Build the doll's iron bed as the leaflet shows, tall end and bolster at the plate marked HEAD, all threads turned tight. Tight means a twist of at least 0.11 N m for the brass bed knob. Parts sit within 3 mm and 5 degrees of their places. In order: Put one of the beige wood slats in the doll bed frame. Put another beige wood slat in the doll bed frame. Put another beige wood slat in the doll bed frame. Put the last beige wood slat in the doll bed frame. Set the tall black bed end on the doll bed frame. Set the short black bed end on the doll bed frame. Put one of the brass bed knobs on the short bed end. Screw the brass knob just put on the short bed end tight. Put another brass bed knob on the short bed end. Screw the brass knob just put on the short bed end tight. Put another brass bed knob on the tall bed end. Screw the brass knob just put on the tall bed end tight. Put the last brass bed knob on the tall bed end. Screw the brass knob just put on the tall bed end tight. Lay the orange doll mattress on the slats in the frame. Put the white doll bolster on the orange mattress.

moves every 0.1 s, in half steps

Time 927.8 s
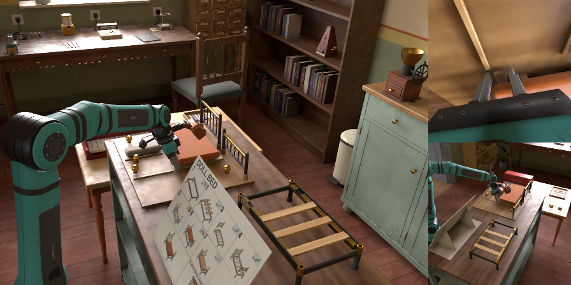C530 R468720582527596512459500591035

R502504499
hold
hold
R499498498500500500465
hold
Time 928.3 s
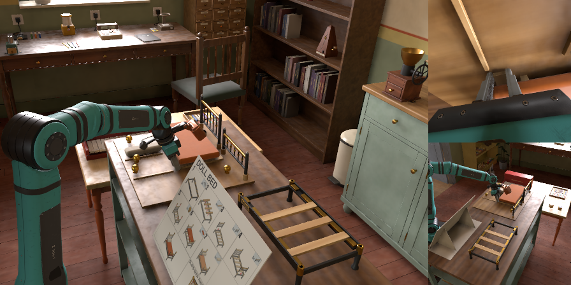C530 R469721582527596512459500591025

hold
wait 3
R499494490
R502494480
R509492461
R517494449
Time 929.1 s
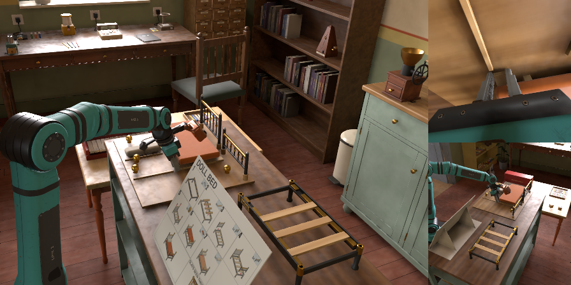C530 R469721579527596512458500591025

R522494439
R523498441
R518498453
R511498467
R506500482
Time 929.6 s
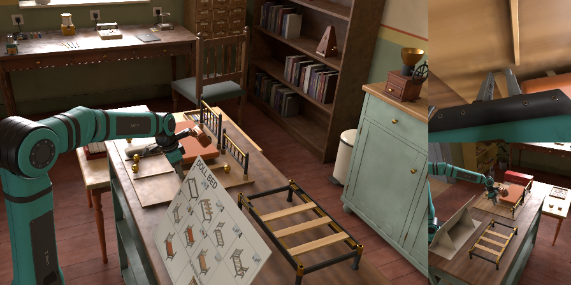C530 R474721568527596512458500591025

hold
hold
hold
R499496498502500499510
R499496498502500499509
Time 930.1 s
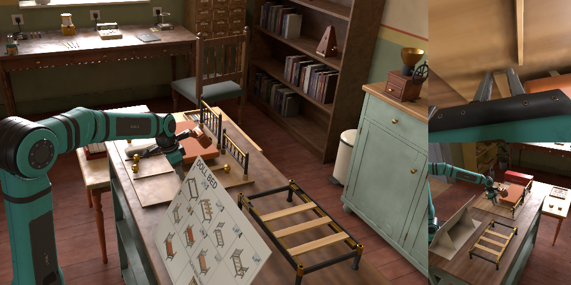C530 R474721568527595512458500591033

hold
R500498497
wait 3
R508494501
R521492506
R540492516500500497500
